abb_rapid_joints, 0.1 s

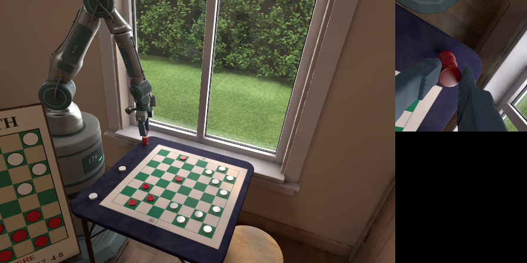R joints -30 24 140 50 17 -29, 315 228 792, -5 23 -97, -16 96 24, 29. Torso joints 104. Base. Camera 856 -853 1484, -21 84 -50, 96 28 7
MoveAbsJ [-29.8,24.1,140.4,50.3,17.0,-28.5], vmax, fine, tool0;
g_MoveTo 28.5;
Set_torso [103.8];
Set_base [0.0,0.0,0.0];

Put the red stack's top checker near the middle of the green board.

MoveAbsJ [-29.8,23.4,140.2,47.6,17.8,-25.7], vmax, fine, tool0;
g_MoveTo 18.7;
